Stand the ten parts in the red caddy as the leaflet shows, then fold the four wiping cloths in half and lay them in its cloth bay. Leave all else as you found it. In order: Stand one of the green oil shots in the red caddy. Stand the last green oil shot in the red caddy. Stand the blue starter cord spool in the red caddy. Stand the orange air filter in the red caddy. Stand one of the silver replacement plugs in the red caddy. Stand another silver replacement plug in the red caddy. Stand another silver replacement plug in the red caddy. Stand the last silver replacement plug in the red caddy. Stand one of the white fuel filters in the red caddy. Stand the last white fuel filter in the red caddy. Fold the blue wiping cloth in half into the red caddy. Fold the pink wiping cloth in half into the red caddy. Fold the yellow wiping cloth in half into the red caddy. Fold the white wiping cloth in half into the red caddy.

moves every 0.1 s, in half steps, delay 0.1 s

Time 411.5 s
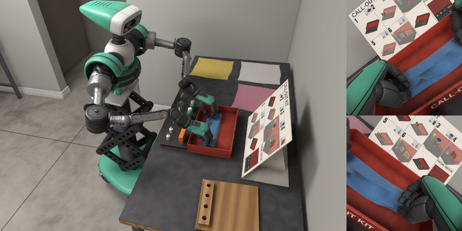C539 R528735496524597504596477482005t515537624i521557626m504557625r488557622l472560609e413680473 L539735539518597484409522535005t515463624i521443625m504443625r487443622l472441609e507684641

R502508501 L500510500
R502504501
R500504500
hold
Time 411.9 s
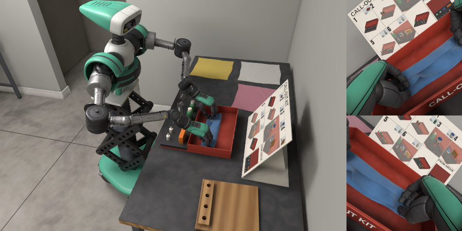C539 R528736496524597504595477482004t515538624i521557626m504557625r488557622l472560609e413680473 L539736539518597484409523535004t515462624i521443625m504443625r487443622l472441609e507684641

R501504498 Lt499502500
Lt499503501
Rt500499501m501501501
L501504498
Rt500498501
Rt500498500 Lt500503501
L502506501500500500500t500504501
Rm499500500
Rt500498500
hold
R502504501500500503500t499495501i500502500m500503501r500503500l500502500 Lt500507501i500498500m500497500r500497500l500498500
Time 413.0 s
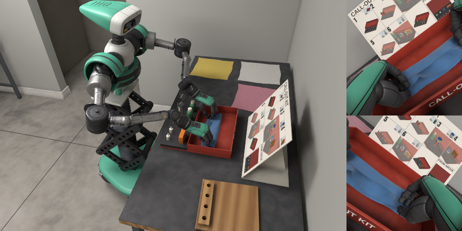C539 R528736496525597504595477482004t515537624i521557626m504557625r488557622l472560609e413680473 L539736539518597484409523535004t515462624i521443625m504443625r487443622l472441609e507684641

R503504500501500506500m500503500 L504504501502500504500t500508501
R507504497503500510500t500494501i500503500m500504500r500503500l500502500 L508504499503500510500t500509501i500497500l500498500
R507504497502500511500t500492501i500503500m500505500r500503500l500503500 L508504496505500511500t500511501i500497500m500497500r500497500l500497500
R508502499501500508500r500502500 L507504497504500508500t499510501i500497500l500497500
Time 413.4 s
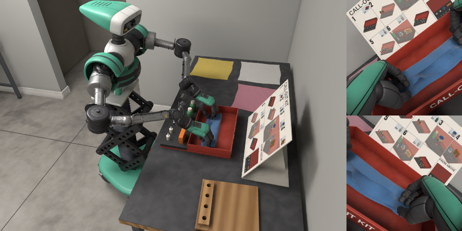C539 R529736496520598505596481481010t515535624i521559626m504560625r488560621l472562609e416680474 L540736539514598485408519535010t515466624i521441625m504441625r487440622l472438609e507684640

R506502499501500508500t500490500i500504500m500504500r500504500l501504500 L507504497503500507500t500512500i500496500m500496500r500495500l500495500
R506504499m500501500r500502500 L507504497503500507500
R506502499501500506500t500490500i500505500m500503500r500504500l500504500 L507504497503500507500t500512500i500495500m500495500r500495500l500496500
R506502499501500506500t500491500r500503500l500503500 L504502498t499510501i500496500m500496500r500496500l500496500
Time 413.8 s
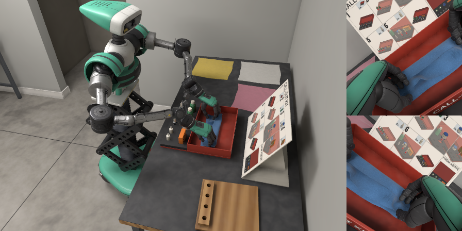C539 R530736495516599506597486481020t515528624i521563626m504564625r488564621l473566609e418680474 L541736538509599487408513536022t515474624i521437625m504437625r487435622l472433609e507683639

R506502499t500491500i500504500m500504500r500505500l500504500 L506502499500500503500t500510501i500495500m500495500r500496500l500496500
R507502497500500503500t500492500i500504500m500504500r500504500l500504500 L506504499502500504500t500509500i500495500m500495500r500495500l500495500
R507502497500500503500t500492501i500504500m500504500r500504500l500504500 L506504499502500504500t500507500i500496500l500496500
R506502499500500503500t500493501i500505500m500505500r500505500l500505500 L507504497t500507500i500496500m500495500r500495500l500495500
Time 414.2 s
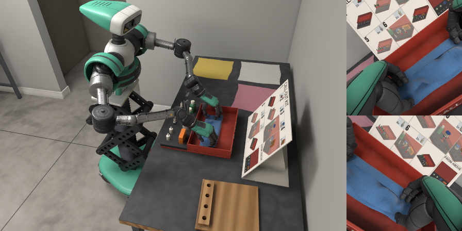C539 R531736495512599506598489481033t515520624i521568626m504568625r488569621l473571609e420681474 L542736538506599488407510536037t515482624i521430625m504430625r487430622l472428609e507683638

R506502499500500503500t500494501 L507504497500500503500i500496500
R506504499500500503500t500494500i500504500m500504500r500504500l500504500 L504504498t499505500i500495500m500495500r500495500l500495500
R506504499500500503500i500503500m500503500r500503500l500504500 L504504498500500503500t499503500
R506502499500500503500t500495500i500504500m500504500r500504500l500504500 L507504497500500503500t500504500i500496500m500495500r500495500l500495500
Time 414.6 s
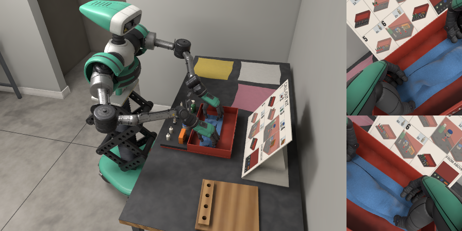C539 R533736495510599507598491481043t515515624i521573626m504573625r488574622l473576609e422681475 L543736537505599489407508536047t515487624i521425625m504425625r487425622l472423609e506683637

R506502499500500503500t500495500i500503500m500504500r500504500l500504500 L507504497i500497500
R507502497t500495500i500504500m500504500r500504500l500503500 L507504497502500501500t500504500i500496500m500496500r500496500l500496500
R506502499500500503500t500495500i500503500m500504500r500504500l500503500 L506504499i500497500
R506502499i500504500m500504500r500504500l500503500 L506502499502500501500t500503500i500496500m500496500r500496500l500496500
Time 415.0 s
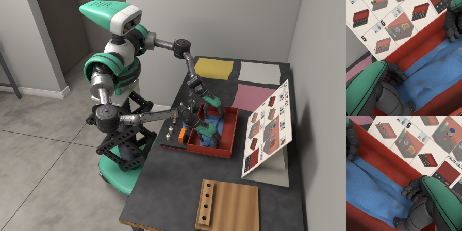C539 R534736495508599507598493481051t515511624i521578626m504578625r488578621l472580609e424681475 L545736537503599490407506536056t515491624i521421625m504421625r487420622l472418609e506683636

R507502497t500496500i500504500m500504500r500504500l500504500 L507502497500500503500i500496500
R506502499t500496500r500504500l500504500 L507504497i500496500m500496500r501496500l500497500
R506502499499500502500t500496500i500504500m500503500r500504500l500504500 L505504496t500502501i500496500m500496500r501496500l501498500
R506502499m500503500r500503500l500503500 L505502496500500500500i500497500l500497500
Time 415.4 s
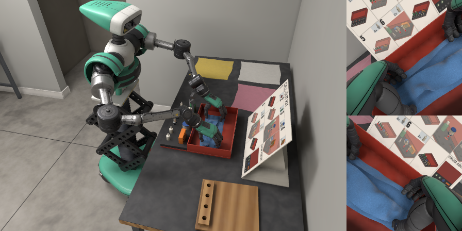C539 R535736495507600507598495481061t515507624i521582626m504582625r488583621l472586609e425681476 L546736536501599490407505536064t514495624i521416625m504416625r488415622l472413609e506683635

R506502499502500501500t500496500i500504500m500504500r500504500l500503500 L507504497t501502500i500496500m500496500r500496500l501498500
R507502497i500503500m500504500l500503500 L506504499500500500500t501502500i500496500m500496500r500496500l500497499
R507502497500500500500t500496500i500504500m500505500r500504500 L506504499t501502500i500496500m500496500r500496500l500496499
R507502500i500504500m500505500l500502499 L507504497502500501500t501502500i500497500m500497500r500497499l500496499
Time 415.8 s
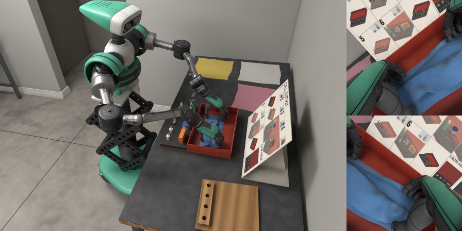C539 R536737494506600508598496481067t515504624i521586626m504585625r488587621l472589609e427682476 L547736536501600490407504536072t515498624i521412625m504412625r488411622l473411609e506683634

R507502500t500495500i500506500m500507500r500504500l500504498 L507504497t501503500i500496500m500496500r500496499l500496499
R506504499500500503500m500507500 L507502497r500497500l500498499
R506502499t501495500i500504500m500508500r500504500l500507498 L507502497t501503500i500496500m500495500r500496500l500496499
R506502499i500503500m500507500r500504500 L507504497t501501500m500497500l500497499
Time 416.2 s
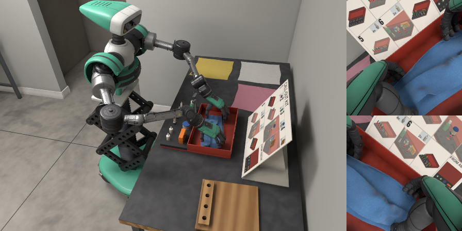C539 R537737494505600508598497481077t515500624i521592626m504592625r487591622l473589609e428682476 L548737536500600491407503536080t515502624i521407625m504408625r488407622l472406607e505683632

R507502497t501496500i500503500m500508500r500504500l499506498 L507504497499500502500t501502500i500496500m500496500r500496500l500496498
R507504497t500497500i500504500m500507500r500504500l499504498 Lt501499501l500498499
R506502499t500499501m500506500r500504500l500503498 L507502497t501501501i500495500m500495500r500495500l500496498
R506502499500500503500t500499501i500504500m500506500r500504500l500504498 L507504497t500498501i500498500m500497500r500498500l500499499
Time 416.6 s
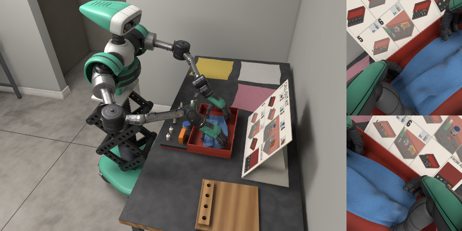C539 R538737494505600508598496481088t515495624i521597626m504600625r487596622l472596607e429682477 L549737535499600491407502536087t515505624i521403625m504403625r488403622l472402606e505683632

R506504499t500499500r500503500 L507504497t501500500i500496500m500495500r500495500l500497498
R506504499t500497500i500504500m500505500r500504500l499506497 L506504499500498500500t500498501m500497500r500497500l500498499
R506504499 L506504499t500501500i500495499m500495500r500495500l500496498
R506504499 L507504497500500500500t500499500
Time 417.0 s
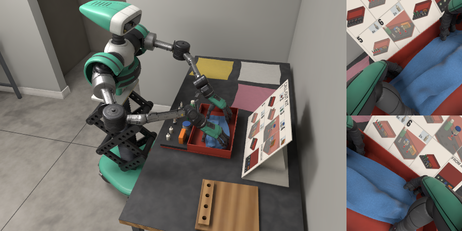C539 R539737494504600508598497481096t515492624i522602626m504606625r487601622l472598605e430682477 L550737535498600491407502536095t516508624i521398625m504398625r488398622l472399604e505683631

R504504498m500501500r500501500 Ll500498499
Rm500499500 Lr500499500l500499500
Rm500498501 Lt500498500m501498500
Rm500497501
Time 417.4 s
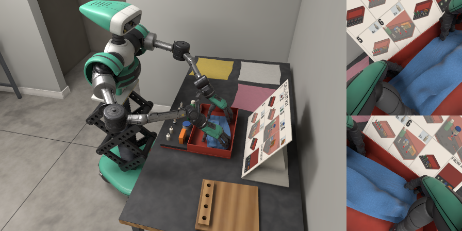C539 R540737494504600508598497481096t515492624i522602625m504607625r487603622l472599605e431683477 L551737534498600491407502536096t516508624i521395624m504396625r488395622l472396603e505683630

Rm500496501 Lt499498500m501499501
Lt499499500
Rm499495501 Lm500500501
hold
Rm499495501 Lt499500500
Lm499500500
Rm500495500
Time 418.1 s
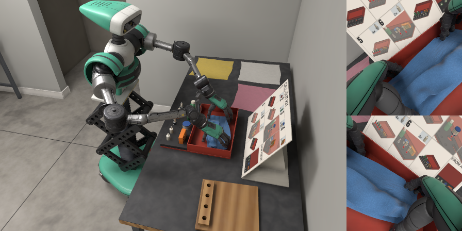C539 R540737494505600507598497481095t515492624i522602626m504602625r487603622l472599605e431683477 L551737534499600491407502536096t516507624i521395624m504395626r488395622l472398603e505683630

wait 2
Lm499500499
hold
Rm500498501
hold
Lm501500501
hold
Rm500499501
hold
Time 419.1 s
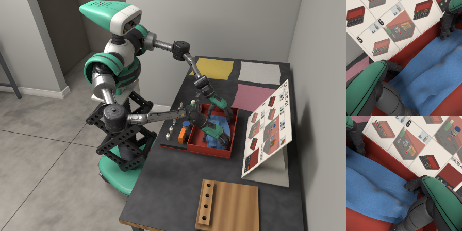C539 R540737494505600507598497481095t515492624i522602626m504601626r487603622l472599605e431683477 L551737534499600491407502536096t516507624i521395624m504395625r488395622l472398603e505683630

Lm500501500
L500504500
hold
hold
hold
Rm500500501
Rm499500500
Rm500501500
hold
hold
Lm501501500
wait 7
Lm499500500
hold
Lt499500500
hold
Lm500499500
Rm500500499
R500502500 L500502500
R500500500 L500498500
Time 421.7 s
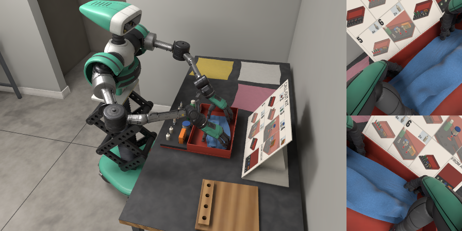C539 R540737494504600507598497481096t515492624i522602626m504602624r487603622l472599605e431683477 L551737534498600491407502536096t515507624i521395624m504395625r488395622l472398603e505683630

R500492500m500500501 L500490500m500500501
R500484500 L502482501
R499476502 L499474502t500503500
R499472502t500504500m500497500r500498500l500497501 L497468500t500496501i500505501m500501499r500502500l500502501
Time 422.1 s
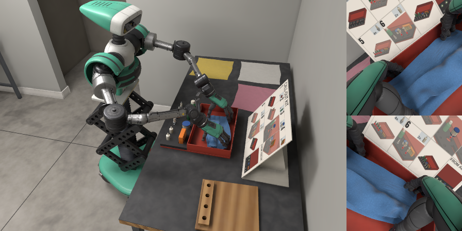C539 R540734494504600508598498481096t515492624i522602626m504603625r487603622l472600605e431682477 L551734534498600491407502536096t515508624i521395624m504395626r488395622l472398603e505682631

R496468502t500509500i499494500m500492500r500492500l500493503 L493466503t500488501i500511501m500507499r500508500l500506503
R493468500t500513500i499490500m500488500r500488500l500489504 L488468506500500497500t500486501i500514501m500511500r500512500l500510505
R486472500500500497500t500512500i500490499m500488500r500488500l500487502 L479474510499500494500t500489500i500512500m500512500r500511500l500511504
R479476502499500494500t500513500i500491499m500488500r500488500l500489500 L474480513499500494500t500490500i500511500m500512500r500512500l500511502
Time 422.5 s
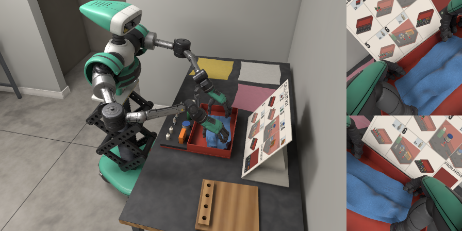C539 R538728494505600508598497481072t515504624i521592626m504591625r487591622l473586610e429680476 L548727536501600490407504536073t515495625i521410626m504405625r488406622l473408608e506680633

R475478504500500493500t500514500i500489500m500488500r500488500 L470484511499500494500t500488500i500511500m500512500r500512500l500511501
R476482503500500493500t500513500i500487500m500488500r500488500l499492499 L472484512497498493500t500487500i500511500m500512500r500512500l500512500e505488521
R479486502499500494500t500511500i500488500m500488500r500488500l499489500 L476486510499500494500t500490500i500511500m500512500r500512500l500512500
R483488503t500509500i500488500m500488500r500488500l500487500 L481488509499500494500t500491500i500512500m500512500r500512500l500512500
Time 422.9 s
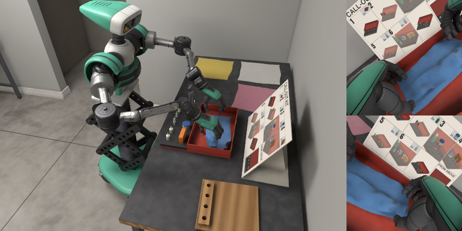C539 R534724494510599507598492481043t515519624i521578625m504576625r487577622l472573609e422678474 L543724538505599489407509536045t515481625i521423626m504420625r488421622l473424609e507678638

R489492502500500497500t500509500i500488500m500488500r500488500l500488500 L487494505t500491500i500513500m500512500r500512500l500512500
R493494500t500509500i500488500m500488500r500488500l500494500 L492496504t500490500i500513500m500512500r500512500l500512500
Rt500510500i500488500m500488500r500488500l500495500 Lt500489500i500512500m500512500r500512500l500508500
Rt500510500m500494500r500494500l500496500 Lt500490500i500507500m500512500r500511500l500505500
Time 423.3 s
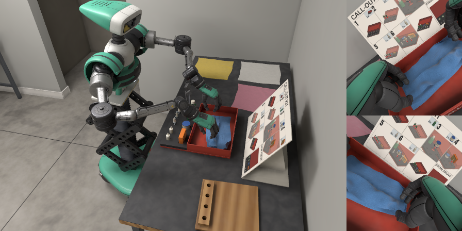C539 R532723494511599507598490481017t515530624i521563626m504561626r487561622l472562609e420678474 L541723539507599489407510535018t515470625i521439626m504435626r488436622l473438609e508678639

Rt500503500i500494500m500496500r500496500 Lt500495500i500504500m500506500r500506500l500503500
Rt500502500i500498500 Lt500497499i500503499m500501499r500503500
Rt500504498i500496499m500497499 Lt500498499i500501499m500502499l500501500
Rt500501500i500499500m500499500 Lm500502500
